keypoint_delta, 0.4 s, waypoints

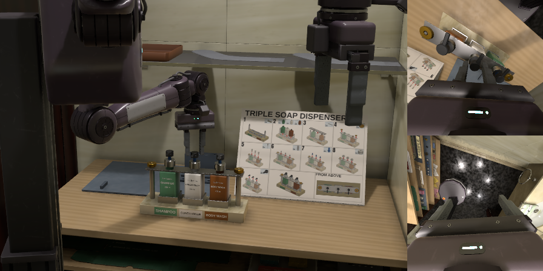R 188 183 790, 0 100 0, 16 0 -99, 110. L -24 522 1645, 0 100 -1, -97 0 -24, 32. Base. Camera 721, 0 28 96, 100 -1 0

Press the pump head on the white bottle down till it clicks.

R500500500 L501489501523501505476501493 B500500500
